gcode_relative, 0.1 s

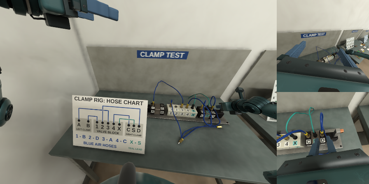R 497 -579 152, 67 -20 -72, -14 -98 15, 24. L 441 66 602, 67 -72 -18, -74 -68 -3, 110. Base. Camera 116 -8 578, 81 -7 -58, -9 -100 0

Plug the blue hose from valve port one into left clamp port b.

T1 G91 G1 X-3.6 Y1.7 Z-4.7 A-6.1 B3.0 C3.3 S24.2
